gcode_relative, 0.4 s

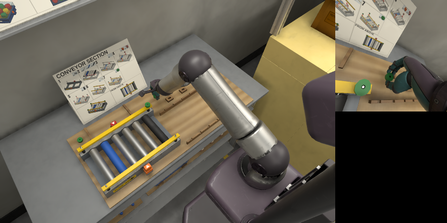R 673 -5 104, 3 -1 -100, 95 -32 4, 19, tips 15 30 124, 24 65 126, 7 64 125, -10 42 56, -22 41 51. Base. Camera 8 420 1130, 44 -33 -83, -61 -79 -1

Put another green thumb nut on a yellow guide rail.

G91 G1 X-6.8 Y73.5 Z52.8 A0.1 B0.4 C13.5 S4.6
